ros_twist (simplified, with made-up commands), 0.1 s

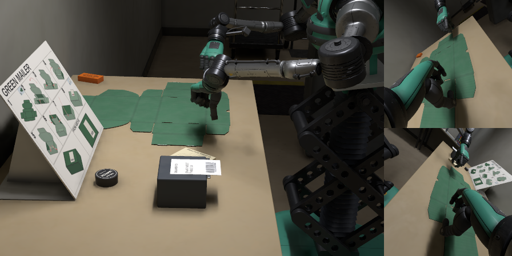R 413 -147 828, 3 18 -98, 17 97 18, 27, tips 16 18 106, 16 76 108, 6 43 75, -10 40 66, -21 39 59. L 434 188 834, 4 -16 -99, -28 95 -16, 27, tips 16 -18 106, 16 -76 108, 6 -44 74, -10 -40 66, -21 -39 60. Base. Camera 452 1759 1446, 2 -92 -39, -100 -3 2

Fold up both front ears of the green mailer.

right_twist: {linear: {x: 0.000, y: 0.000, z: 0.000}, angular: {x: 0.00, y: 0.00, z: 0.00}}
right_gripper: {position: 0.027}
right_thumb: {thumb_x: 0.000, thumb_y: 0.000, thumb_z: 0.000}
right_index: {index_x: 0.000, index_y: 0.000, index_z: 0.000}
right_middle: {middle_x: 0.000, middle_y: 0.000, middle_z: 0.000}
right_ring: {ring_x: 0.000, ring_y: 0.000, ring_z: 0.000}
right_little: {little_x: 0.000, little_y: 0.000, little_z: 0.000}
left_twist: {linear: {x: -0.039, y: 0.060, z: -0.035}, angular: {x: -0.05, y: -0.05, z: -0.39}}
left_gripper: {position: 0.027}
left_thumb: {thumb_x: 0.000, thumb_y: 0.000, thumb_z: 0.000}
left_index: {index_x: 0.000, index_y: 0.000, index_z: 0.000}
left_middle: {middle_x: 0.000, middle_y: 0.000, middle_z: 0.000}
left_ring: {ring_x: 0.000, ring_y: 0.000, ring_z: 0.000}
left_little: {little_x: 0.000, little_y: 0.000, little_z: 0.000}
cmd_vel: {linear: {x: 0.000, y: 0.000}, angular: {z: 0.00}}
